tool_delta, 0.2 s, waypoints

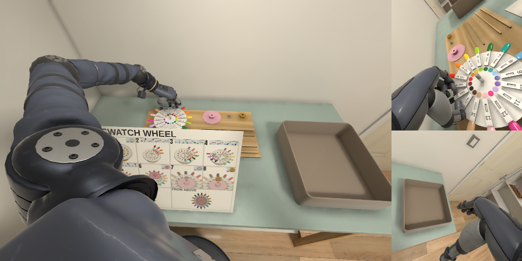R 422 228 114, 0 100 0, 68 0 74, 96, tips 15 -12 123, 21 106 124, 4 106 125, -13 107 122, -28 104 102. L -122 592 606, 3 100 0, -99 3 -10, 10, tips 18 -28 106, 18 -63 107, 6 -43 71, -10 -41 63, -21 -39 57. Base. Head 43 51. Camera 645, 0 78 62, 100 0 0

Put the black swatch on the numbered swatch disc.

R500500500 L500500500500500500516t498513502i498488501m500500501r500500502l500500501 B500500500 E500500
